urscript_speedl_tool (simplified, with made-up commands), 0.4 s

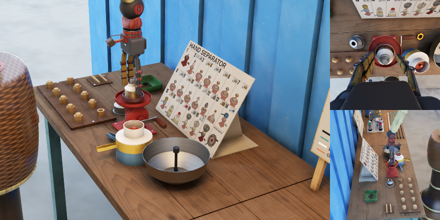R -106 784 1775, 0 100 -1, 49 0 -87, 72. Camera 956, 0 45 89, 100 -1 0

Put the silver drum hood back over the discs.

speedl(in_tool([0.000, 0.000, -0.046, 0.00, 0.00, 0.00]), a=5)
rq_move(115)
